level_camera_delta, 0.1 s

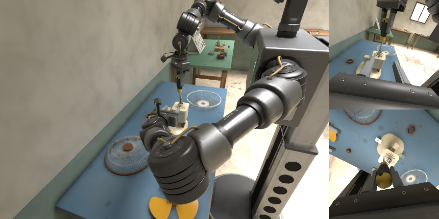R 67 398 868, 0 100 0, -42 -1 91, 33. L 20 457 700, 35 18 92, 93 0 -36, 50. Base. Camera 728, -2 55 84, 100 3 0

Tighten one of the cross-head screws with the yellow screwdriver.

R499506499499557499487 L499500500 B500500500
